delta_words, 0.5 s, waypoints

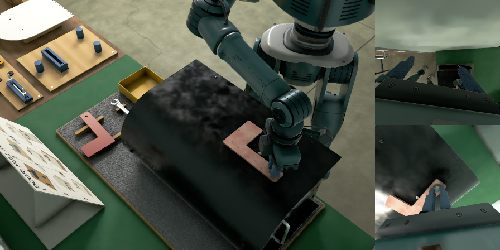R 201 819 557, -1 100 1, 13 1 -99, 12. L 426 506 511, 27 94 -19, -87 16 -47, 110. Base. Camera 1106, 0 77 64, 100 0 0

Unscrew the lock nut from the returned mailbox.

R right 3 up 1 near 2 ccw 67 tipright 1 close 12 L right 0 B500500500
